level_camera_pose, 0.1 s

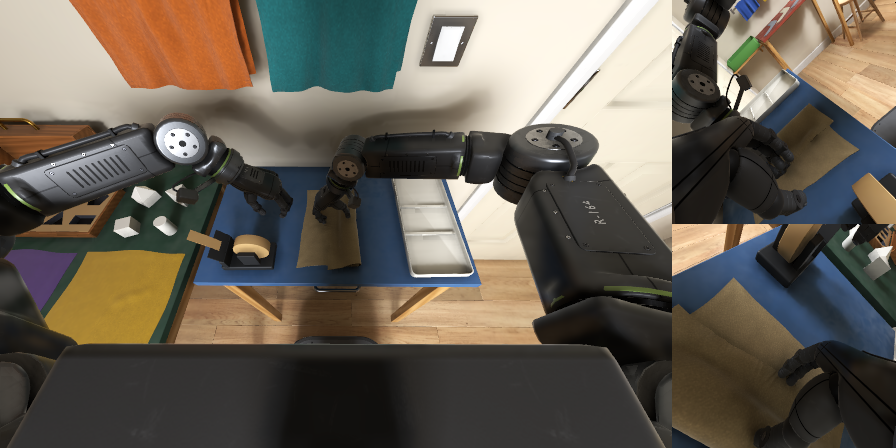R -2 508 337, 33 94 0, -94 33 4, 55, tips 13 5 105, 20 73 105, 6 73 105, -8 34 56, -18 33 50. L -138 400 280, 0 100 0, -100 0 0, 30, tips 12 -18 105, 20 -61 105, 5 -61 105, -8 -33 55, -18 -33 50. Base. Head 0 58. Camera 1336, 0 85 53, 100 0 0
R500627334533594500406533504055t500500500i500500500m500500500r500500500l500500500 L465600320500600500400500500030t500500500i500500500m500500500r500500500l500500500 B500500500 E500500

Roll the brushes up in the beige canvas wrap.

R498627334531595500405531504054
